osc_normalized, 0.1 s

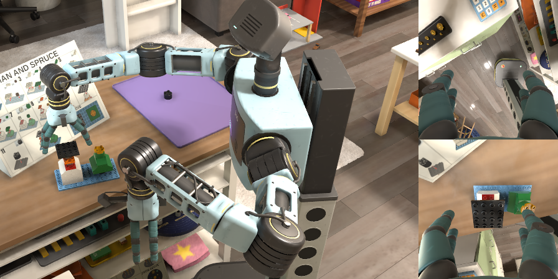R 599 -176 150, -1 5 -100, -97 -24 0, 112, tips 18 -65 131, 19 65 131, -19 65 131, -19 -65 131. L 369 324 286, 0 0 -100, 0 -100 0, 112, tips 19 66 131, 19 -66 131, -19 -66 131, -19 66 131. Base. Camera 350 1160 1231, -11 -77 -63, -99 11 3

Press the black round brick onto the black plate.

[-0.074, -0.088, 0.039, 0.000, 0.000, 0.000, -0.63, 0.000, 0.007, 0.000, 0.000, 0.000, 0.000, 0.000, 0.000, 0.000, 0.000, 0.006, 0.001, 0.002, 0.002, -0.001, 0.000, 0.000, 0.000, -1.00, 0.000, 0.000, 0.000, 0.000, 0.000, 0.000, 0.000, 0.000, 0.000, 0.000, 0.000, 0.000, 0.000, 0.000, 0.000]
